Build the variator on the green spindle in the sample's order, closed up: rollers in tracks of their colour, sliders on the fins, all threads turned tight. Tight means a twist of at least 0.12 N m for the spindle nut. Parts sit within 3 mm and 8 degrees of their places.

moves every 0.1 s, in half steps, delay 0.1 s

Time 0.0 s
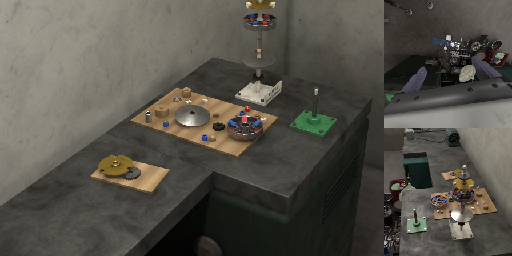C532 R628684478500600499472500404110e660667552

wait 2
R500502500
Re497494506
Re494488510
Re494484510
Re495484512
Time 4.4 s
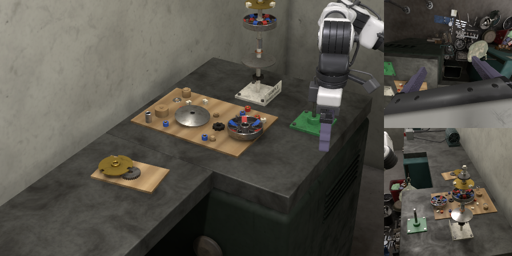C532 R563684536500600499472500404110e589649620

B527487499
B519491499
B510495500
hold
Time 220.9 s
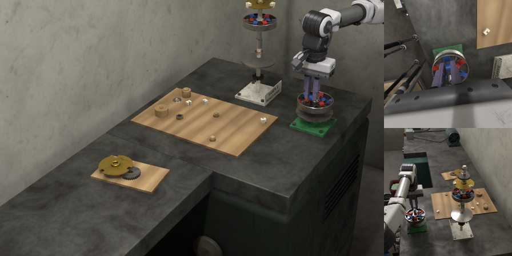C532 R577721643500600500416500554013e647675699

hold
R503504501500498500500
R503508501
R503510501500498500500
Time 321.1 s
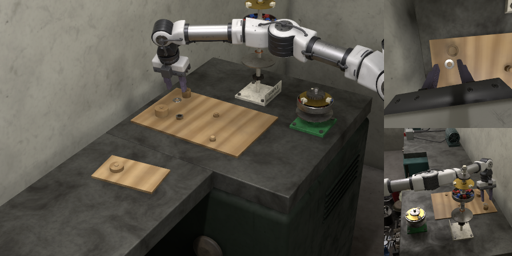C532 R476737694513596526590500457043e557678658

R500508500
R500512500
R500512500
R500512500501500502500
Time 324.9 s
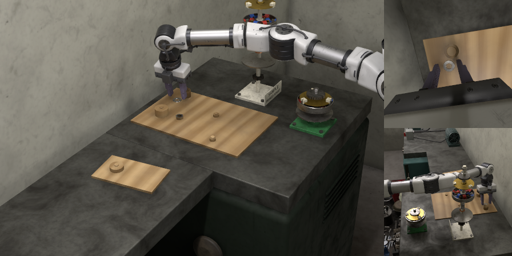C532 R477744694510598518586501449043e558682660

R500502500488512507500
R500502500491508505500
hold
hold
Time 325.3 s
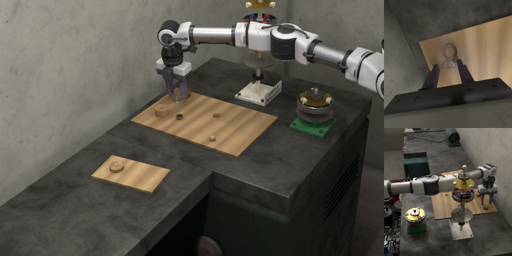C532 R476744694506599509582500442043e559683662

R500502500
R500506500
R500510500
R500512500
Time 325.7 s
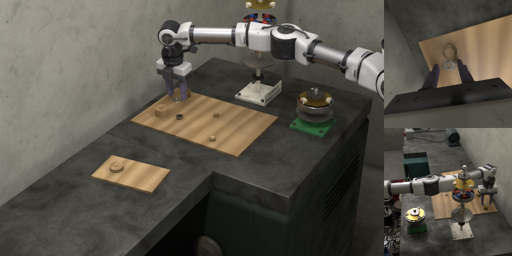C532 R477744694506599508581500441043e559683662

R502510499
R502510499
R500510500
R500500500
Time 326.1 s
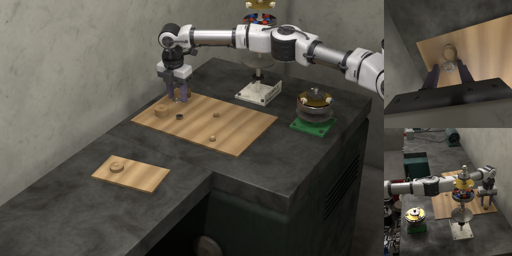C532 R477746694506599508581500441043e560684662

hold
hold
hold
hold
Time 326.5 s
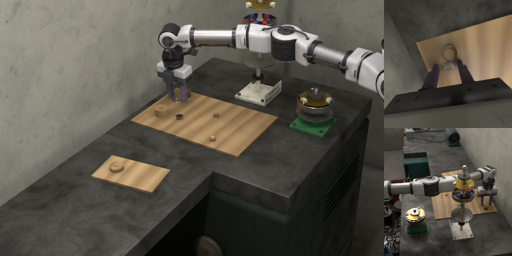C532 R477746694506599508581500441043e560684662

hold
R497502499
R497504499500500500474
R500504500
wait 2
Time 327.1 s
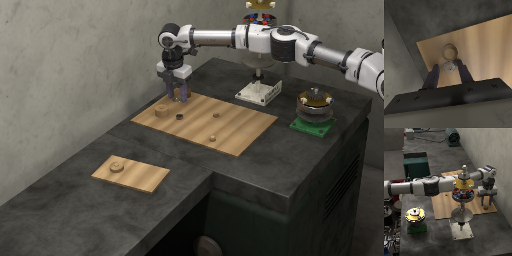C532 R477746694506599508581500441036e559684662

hold
hold
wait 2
R500480500
R499454494500498500500
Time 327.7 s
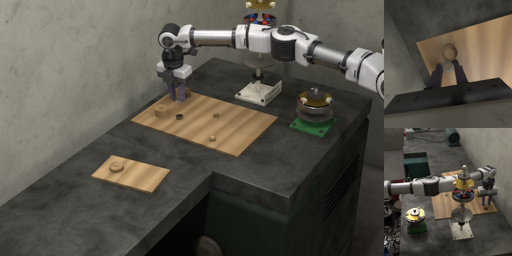C532 R477746694506599508581500441028e559684662

R498438469500494500500
R495438440500492500500
R491452417499490498500
R492466405499488498500
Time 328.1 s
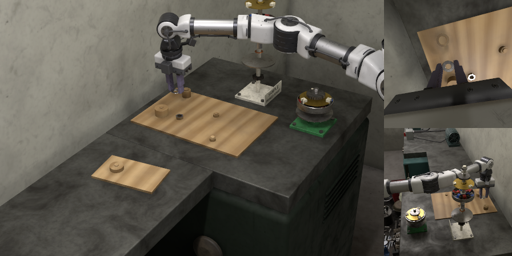C532 R476733685505599509584501445028e561677663

R504474397500484500500
R522472403500484500500
R546470417500484500500
R568470430499484498500
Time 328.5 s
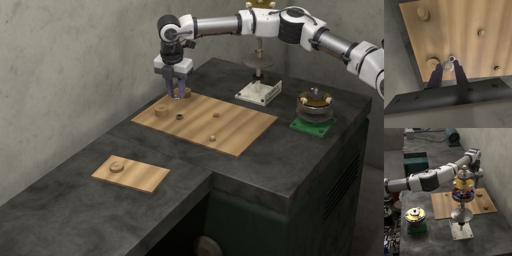C532 R478727664504599510589500455028e565671666

R583472444497484499500
R593474457497484499500
R597476464499486498500
R598476465499486498500
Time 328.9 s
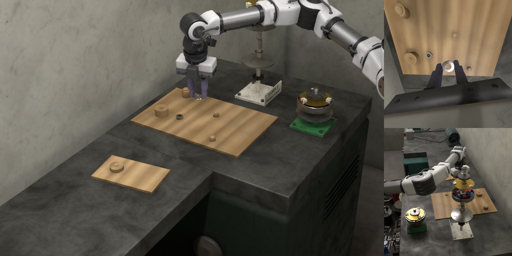C532 R497721652503599510594501466028e578665675

R600476464499486498500
R601476466499486498500e570486528
R599476467499486498500
R596476466499486498500
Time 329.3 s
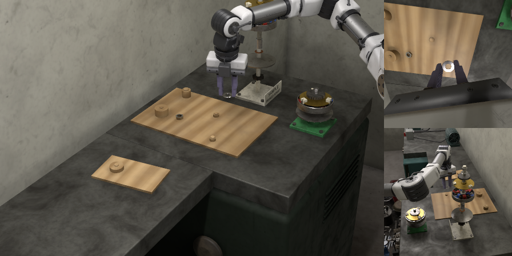C532 R518716644502599510597500477028e594660682

R598474465499486498500
R596476466500486500500
R589478470500488500500
R580480474499490498500
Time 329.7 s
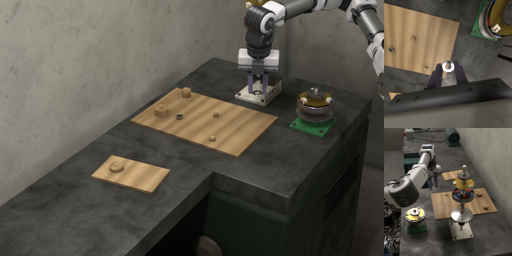C532 R539711637500599511599501487028e609656685

R558486480499492498500e535500505
R534492487e518504503
R515496494499498498500
hold
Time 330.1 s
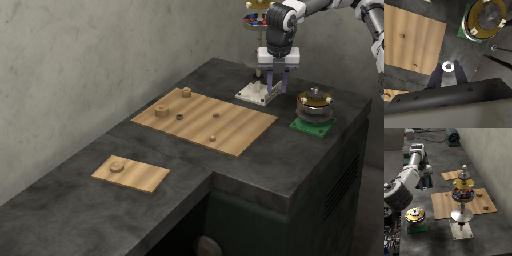C532 R550708633501599511600500491028e617655686

hold
hold
R500500500 B496500497
B483500489
R503498501 B467499478
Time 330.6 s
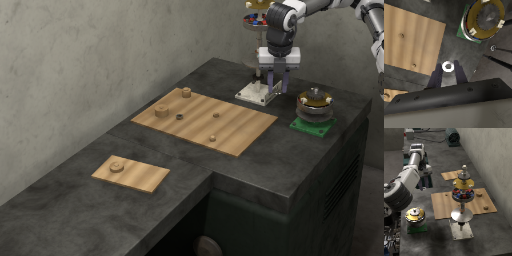C532 R550708633501599510600500492028e618655686

B456499471
B455499470
B463500476
B479500486
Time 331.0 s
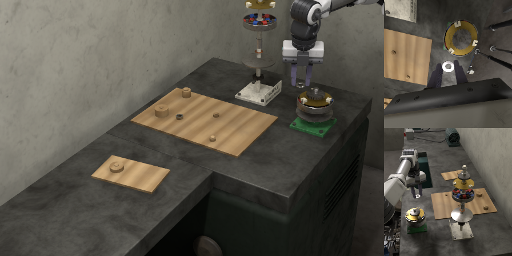C532 R571708643501599510599500484028e642655690

hold
hold
hold
hold
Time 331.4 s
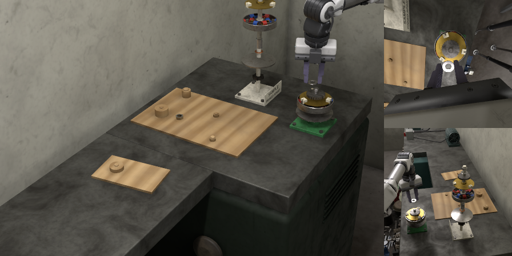C532 R577708645502599510598500482028e650655691

hold
hold
hold
R503510505500494500500
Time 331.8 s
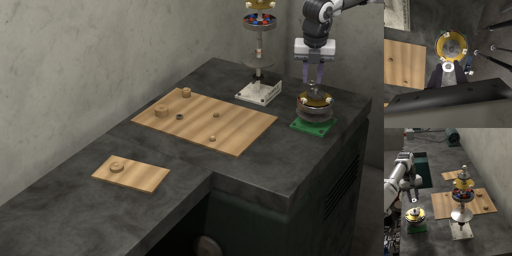C532 R577708645502599510598500482028e649655691

R507520508500488500500
R505528509500488500500
R504528507500492500500
R502518503500496500500
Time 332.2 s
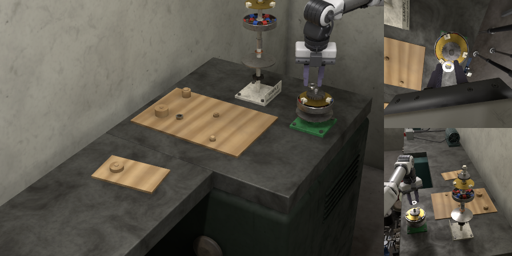C532 R578712646501599510599500488028e651658692

hold
hold
hold
R501500502
R504500507
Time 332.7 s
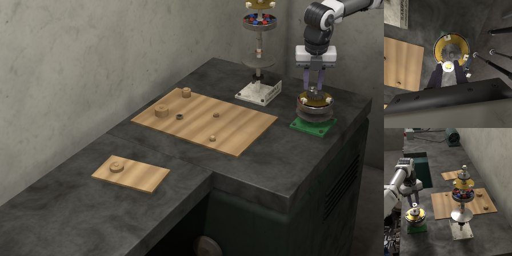C532 R578714647501599510599500490028e651659693

R506502510
R506502510
R506502510
R508500509
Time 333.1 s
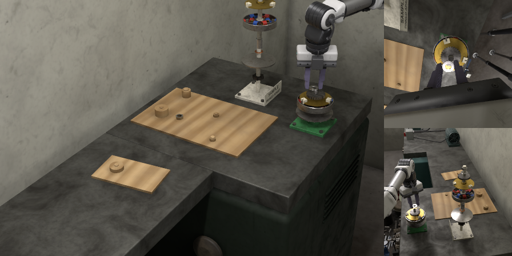C532 R579714649501599510599500490028e653660693

R507500508
R505502509
R506504510
R508504509
